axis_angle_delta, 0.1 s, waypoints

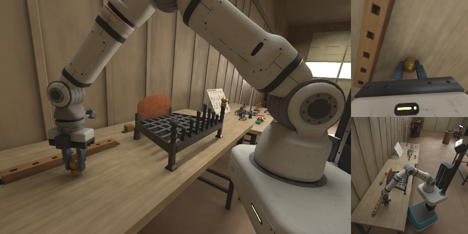R 643 -57 31, -1 0 -100, -100 8 1, 31. Base. Camera 339 382 329, 2 -97 -26, -100 -4 7

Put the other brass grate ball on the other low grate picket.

position: -2.6 -1.0 3.3; rotation: 0.03 -0.03 1.00 5.6; gripper: 0.0
base: 0.0 0.0 0.0
